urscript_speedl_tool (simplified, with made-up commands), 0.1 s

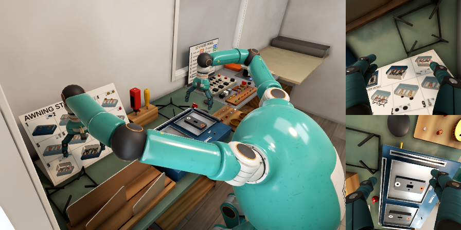R 166 601 1037, -1 100 -2, 90 1 -45, 115, tips 0 -67 145, 12 66 147, -12 65 147. L -308 599 644, -2 100 0, -91 -2 -42, 115, tips 0 67 145, 12 -65 146, -12 -65 146. Base. Camera 752, 3 55 83, 100 -5 0

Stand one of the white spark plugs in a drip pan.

right: speedl(in_tool([0.000, 0.000, 0.000, 0.00, 0.00, 0.00]), a=5)
right: rq_move(21)
right: set_thumb([0.000, 0.000, 0.000])
right: set_index([0.000, 0.000, 0.000])
right: set_middle([0.000, 0.000, 0.000])
left: speedl(in_tool([0.000, 0.004, 0.001, 0.00, 0.00, 0.00]), a=5)
left: rq_move(23)
left: set_thumb([0.000, 0.000, 0.000])
left: set_index([0.000, 0.000, 0.000])
left: set_middle([0.000, 0.000, 0.000])
set_base([-0.016, -0.001, -0.04])
